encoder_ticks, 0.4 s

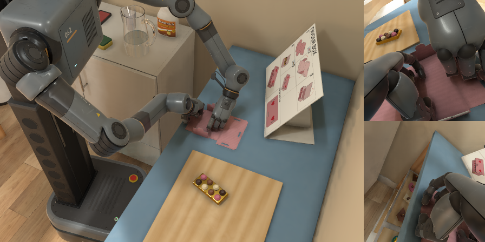R joints 46 15 -89 80 34 -32 22, 433 168 0, 1 2 -100, 33 94 2, 8, tips 18 28 107, 25 61 109, 6 44 70, -13 40 63. L joints 70 32 -138 47 12 54 59, 528 162 0, -19 1 -98, 6 100 0, 22, tips 17 -20 107, 26 -73 109, 6 -44 75, -13 -40 66. Torso joints 736. Base. Camera 658 -809 1136, -17 63 -76, 96 26 0
2569,2219,1040,2955,2434,1687,2293,8,18,28,107,25,61,109,6,44,70,-13,40,63,2840,2417,475,2588,2189,2666,2720,22,17,-20,107,26,-73,109,6,-44,75,-13,-40,66,736,0,0,2048

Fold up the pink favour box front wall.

2582,2230,1047,2978,2445,1672,2293,0,18,31,107,25,57,107,6,44,66,-13,40,60,2833,2412,475,2578,2191,2672,2718,23,17,-19,108,26,-73,109,6,-44,75,-13,-40,67,736,0,0,2048
